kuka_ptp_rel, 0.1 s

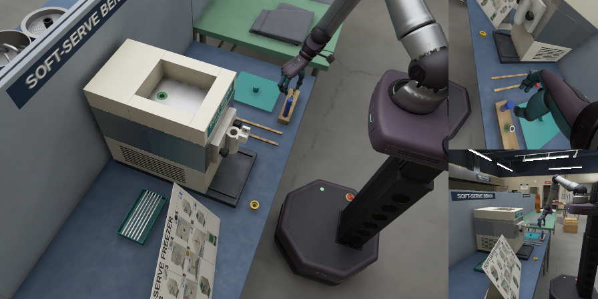R joints 50 66 3 97 -125 -41 39, 399 -206 198, -10 8 -99, 71 70 -2, 42, tips 15 18 124, 23 75 126, 6 76 125, -10 40 66, -21 39 60. Torso joints 901. Base. Camera 405 802 1188, 14 -53 -83, -95 -31 4

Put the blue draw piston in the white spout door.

GRIP(41.9)
